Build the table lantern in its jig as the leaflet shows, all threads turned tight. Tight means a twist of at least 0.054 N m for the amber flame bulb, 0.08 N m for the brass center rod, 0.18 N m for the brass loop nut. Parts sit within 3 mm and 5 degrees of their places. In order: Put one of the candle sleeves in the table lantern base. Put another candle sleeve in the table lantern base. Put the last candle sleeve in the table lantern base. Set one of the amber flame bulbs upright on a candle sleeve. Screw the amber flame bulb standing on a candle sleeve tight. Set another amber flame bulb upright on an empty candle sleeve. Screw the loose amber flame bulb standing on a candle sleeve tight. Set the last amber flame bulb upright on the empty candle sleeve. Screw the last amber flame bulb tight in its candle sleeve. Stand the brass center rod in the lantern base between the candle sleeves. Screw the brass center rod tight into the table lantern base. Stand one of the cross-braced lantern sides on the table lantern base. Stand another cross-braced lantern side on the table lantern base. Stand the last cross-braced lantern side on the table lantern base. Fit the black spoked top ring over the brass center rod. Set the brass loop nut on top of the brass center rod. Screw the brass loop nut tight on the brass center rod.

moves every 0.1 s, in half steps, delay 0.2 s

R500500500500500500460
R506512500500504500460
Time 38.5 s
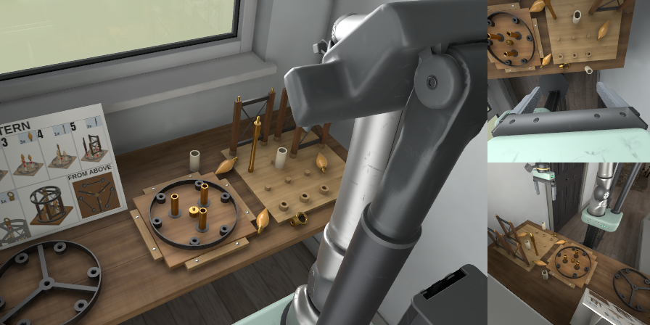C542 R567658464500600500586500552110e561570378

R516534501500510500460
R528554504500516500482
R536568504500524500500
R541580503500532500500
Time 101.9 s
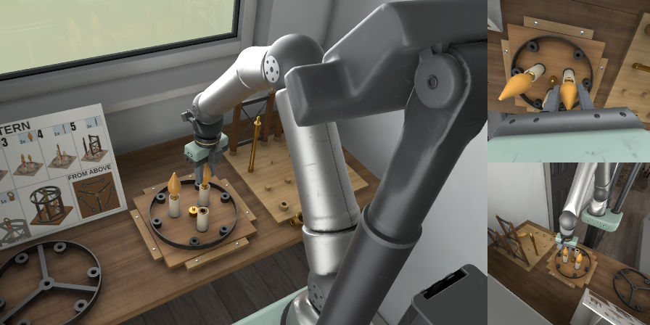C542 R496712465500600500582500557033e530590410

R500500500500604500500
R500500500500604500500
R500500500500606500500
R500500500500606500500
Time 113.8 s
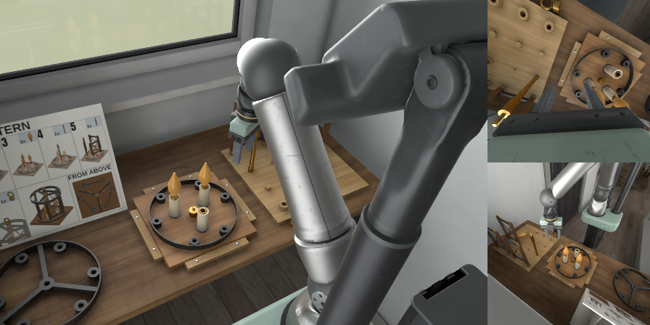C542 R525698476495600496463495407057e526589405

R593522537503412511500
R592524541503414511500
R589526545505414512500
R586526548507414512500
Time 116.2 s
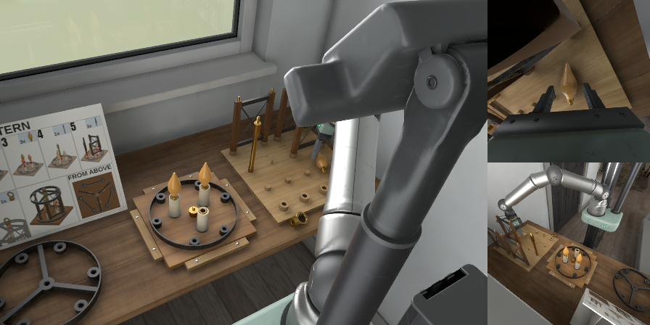C542 R587733514483597486598518500057e576635445

hold
R500500500500500500468
hold
hold
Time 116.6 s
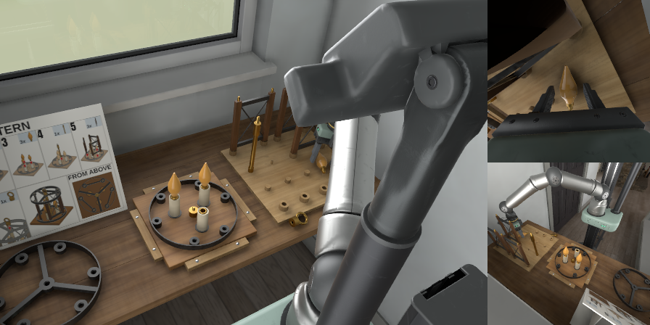C542 R587735514483597486598518500057e576635445

hold
hold
hold
R498478499
R493456494501496502500
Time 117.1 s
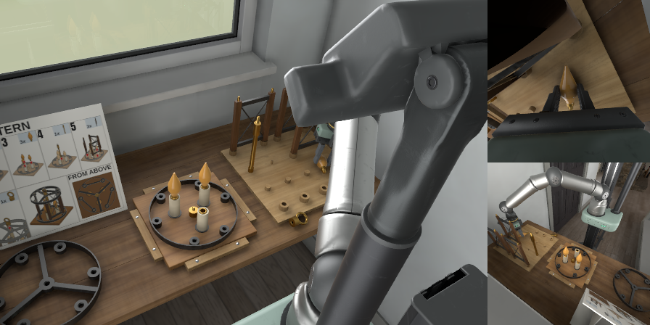C542 R587735514483597486598518500033e576635446

R471452477501486511500
R444462457498476520500
R425470443500468529500
R415476434505460535500
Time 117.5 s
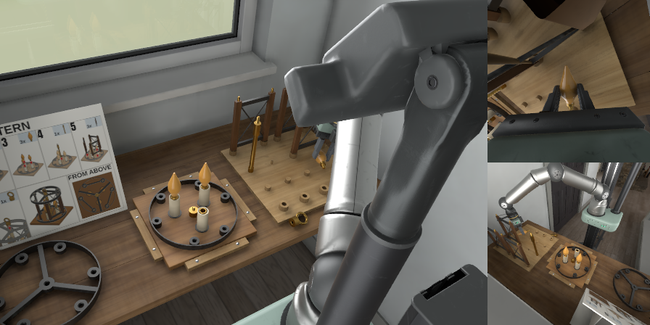C542 R581726509476596484596525510033e576625442

R412478431507456540500
R410476430508454544500
R409476432513454548500
R409476432517454551500e533482478
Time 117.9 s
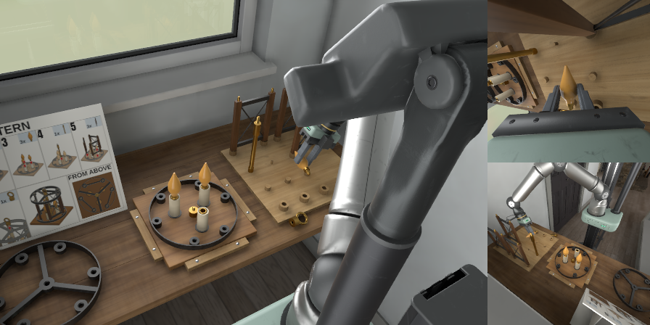C542 R562721495456587478577549540033e580615436

R411474433520456554500e537490481
R411476433524456555500
R411474433529460556500
R411474433531464557500
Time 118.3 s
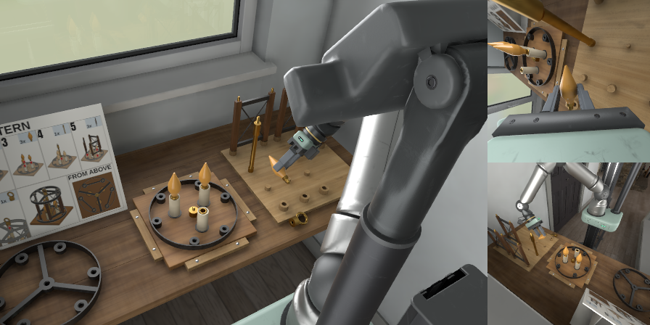C542 R542715480434569471536563569033e588612431

R413472433533468558500
R413472433535472558500
R415472434536476556500
R415472434534480554500
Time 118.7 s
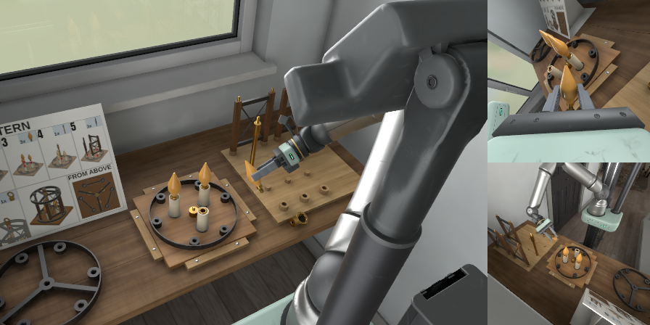C542 R523709465417545467492549587033e599616429

R418474437532486549500
R422476438531490544500
R431482444527494537500
R441490454521496529500
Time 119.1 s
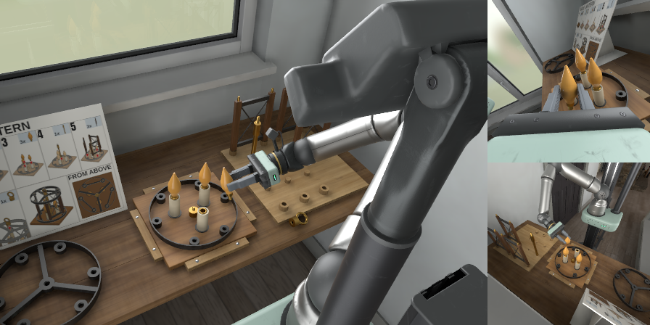C542 R505704450409521464468518593033e609628430

R458506467515498521500
R473518478509498513500
R486514490504500507500
R497506497
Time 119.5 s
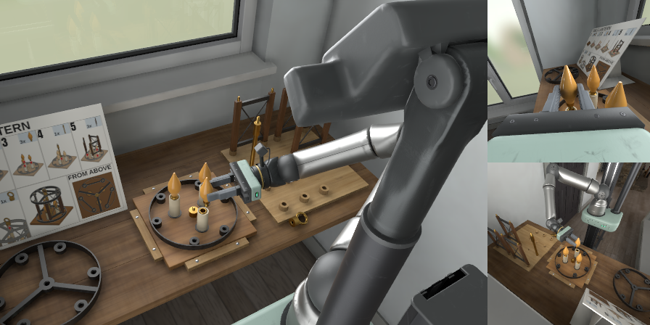C542 R495704442407510464464501593033e612640432

hold
hold
R499502502
R499506502
R500510500
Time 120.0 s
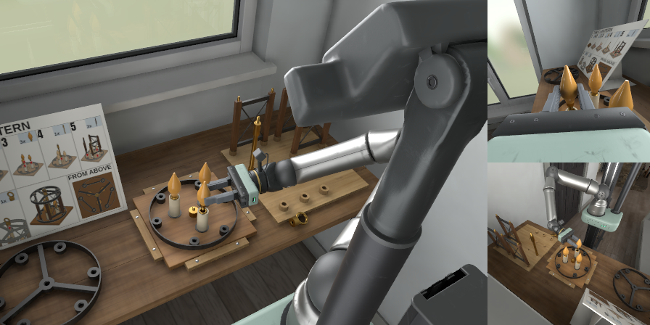C542 R495705442407509465464500593033e612642433

R500514500
R500514500
R500514500
R500510500
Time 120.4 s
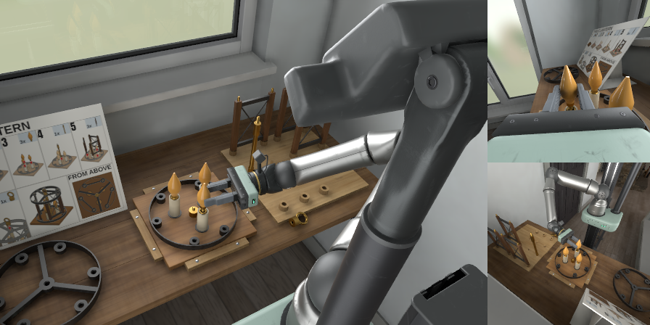C542 R495707442407509464464500593033e612644433

R500508500
hold
hold
R500500500
